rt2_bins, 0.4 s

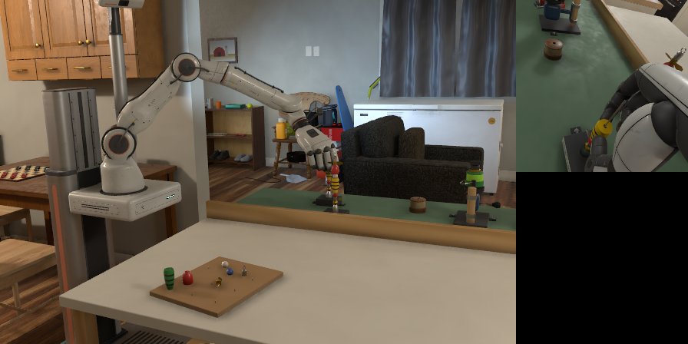R 706 388 116, 15 20 -97, 80 -60 0, 8, tips 25 45 154, 25 85 156, 9 62 97, -14 58 86, -30 57 78. Base. Camera 1377 -1389 535, -47 86 -21, 88 47 -3

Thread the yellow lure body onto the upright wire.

0 128 127 128 128 128 128 247 128 128 128 128 128 128 128 128 128 128 128 128 128 128 128 128 128 128
